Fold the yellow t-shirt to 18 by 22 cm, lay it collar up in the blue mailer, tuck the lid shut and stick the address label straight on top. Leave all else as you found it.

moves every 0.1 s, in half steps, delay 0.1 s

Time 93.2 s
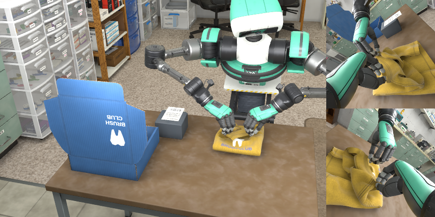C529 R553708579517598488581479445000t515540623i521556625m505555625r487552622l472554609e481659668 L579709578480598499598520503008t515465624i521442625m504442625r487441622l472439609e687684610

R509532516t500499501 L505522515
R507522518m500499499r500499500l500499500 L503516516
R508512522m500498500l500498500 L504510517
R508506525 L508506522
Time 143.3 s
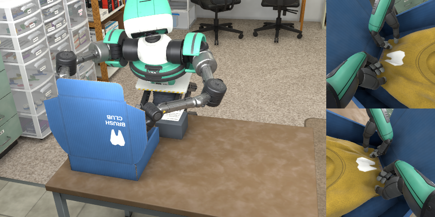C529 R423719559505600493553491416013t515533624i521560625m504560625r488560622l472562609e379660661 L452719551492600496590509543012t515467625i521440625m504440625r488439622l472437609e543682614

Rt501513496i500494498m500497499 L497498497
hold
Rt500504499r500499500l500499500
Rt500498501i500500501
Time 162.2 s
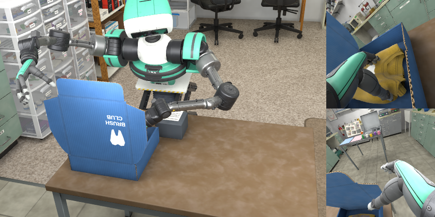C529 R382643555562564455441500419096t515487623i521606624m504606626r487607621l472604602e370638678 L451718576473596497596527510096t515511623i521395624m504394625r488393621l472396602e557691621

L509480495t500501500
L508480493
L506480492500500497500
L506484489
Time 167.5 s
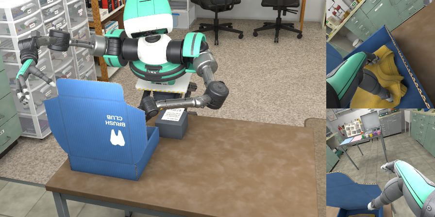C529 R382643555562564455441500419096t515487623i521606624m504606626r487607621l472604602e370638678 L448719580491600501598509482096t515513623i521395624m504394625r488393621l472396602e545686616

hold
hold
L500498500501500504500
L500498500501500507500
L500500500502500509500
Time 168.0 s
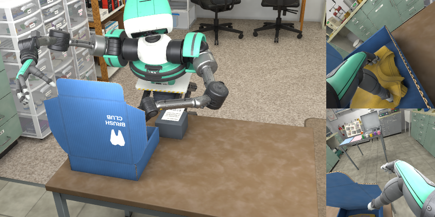C529 R382643555562564455441500419096t515487623i521606624m504606626r487607621l472604602e370638678 L448719580489599502598511482096t515513623i521395624m504394625r488393621l472396602e545687616

L498500501502500509500
L497500503
L494500502
L488500505
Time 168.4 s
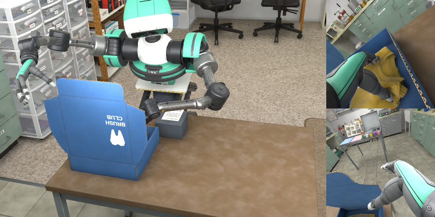C529 R382643555562564455441500419096t515487623i521606624m504606626r487607621l472604602e370638678 L448719580485599503597515482096t515513623i521395624m504394625r488393621l472396602e546688617

L484500506t500499500
L488498505
hold
hold
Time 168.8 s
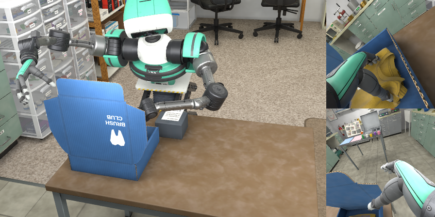C529 R382643555562564455441500419096t515487623i521606624m504606626r487607621l472604602e370638678 L445719581485599503597515483096t515512623i521395624m504394625r488393621l472396602e544688617

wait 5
Lt500499500
hold
hold
L500478500t500499500
L500454500t500498500
L500438500t500500501
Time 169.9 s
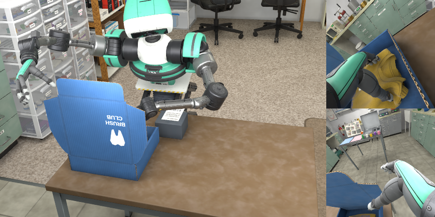C529 R382643555562564455441500419096t515487623i521606624m504606626r487607621l472604602e370638678 L445716581485599503597515483096t515511623i521395624m504394625r488393621l472396602e544688616

L503438500501498502500t500501500e502472490
L510440496504492505500e510474494
L519444491507486505500t500501500e519480497
L529446488511482506500e525484502
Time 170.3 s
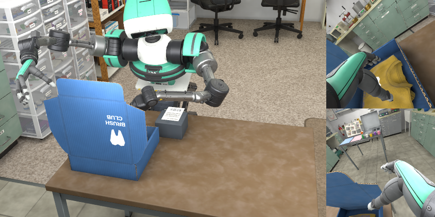C529 R382643555562564455441500419096t515487623i521606624m504606626r487607621l472604602e370638678 L446703580483598504598518487096t515512623i521395624m504394625r488393621l472396602e545683615

L534454487514478507500
L535464483514476507500
L534474484512476508500
L521484490
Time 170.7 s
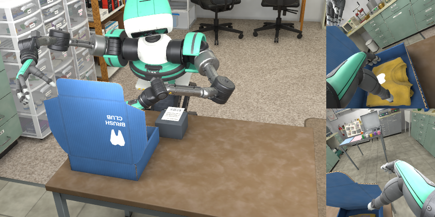C529 R382643555562564455441500419096t515487623i521606624m504606626r487607621l472604602e370638678 L453694577477597509597523504096t515513623i521395624m504394625r488393621l472396602e551680616

L509494498
L501500502502500499500
L500500500
hold
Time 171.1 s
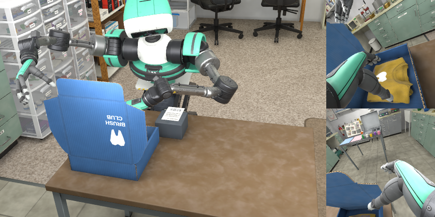C529 R382643555562564455441500419096t515487623i521606624m504606626r487607621l472604602e370638678 L455693577475596510597524509096t515512623i521395624m504394625r488393621l472396602e554680617

L502498499500498500500t500497501i500507501m500502500r500504500l500502501
L513488494503492503500t500492501i500512501m500508500r500509500l501506503
L525478486507486505500t500489501i500515501m500512500r500513500l501508504
R501498502 L533474480511480506500t500488501i500512500m500512500r500513500
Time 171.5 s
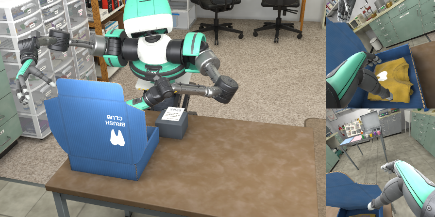C529 R382643555562564455441500419096t515487623i521606624m504606626r487607621l472604602e370638678 L457691575474596511596525513090t515507624i521404625m504399625r488400621l472400604e555680617

L536472477512478508500t500488500i500505500m500512500r500513500l500504502
L539468474512478508500t500489500i500505500m500510500r500506500l500507503
L540466473512476508500t500496500m500505500r500505500l500509503
L540464470513474509500i500501500m500500499
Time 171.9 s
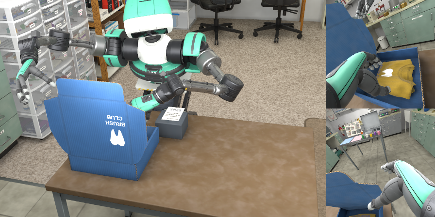C529 R382643555562564455441500419096t515487623i521606624m504606626r487607621l472604602e370638678 L464685571466593514591528530064t515493624i521414625m504414625r488413621l472407608e560679619

L540464470515472508500t500494500i500504500m500502500
L542462469515470508500t500499500i500501500m500502500e529482509
L542460466516470510500t500496500i500503500e528480511
L542460466516470510500t500501500i500499500
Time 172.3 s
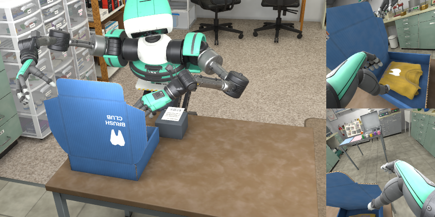C529 R382643555562564455441500419096t515487623i521606624m504606626r487607621l472604602e370638678 L472678564457589516581530551059t515490625i521417625m504416625r488415621l473413609e566677621

L542458463515470511500
L545458461516468510500
L546458458516468510500
L544458456516468510500
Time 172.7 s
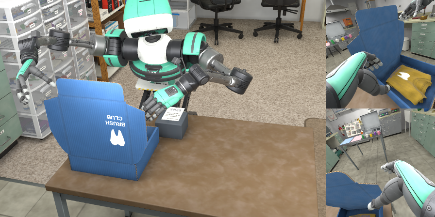C529 R382643555562564455441500419096t515487623i521606624m504606626r487607621l472604602e370638678 L481669556447583516564528571059t515490625i521416625m504416625r488415621l473413609e571674623

L541458456516468510500
L536458459516468510500
L528458460516468510500
L520460462515470511500
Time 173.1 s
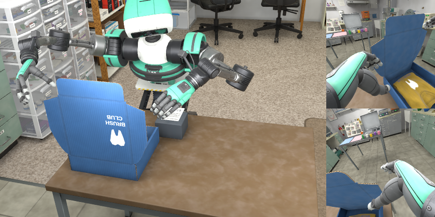C529 R382642555562564455441500419096t515487623i521606624m504606626r487607621l472604602e370638678 L489660547438577512544522587059t515490625i521416625m504416625r488415621l473413609e572670623

L508462464513470509500
L500466466515470508500
L491466468515472508500
L487470466513472509500
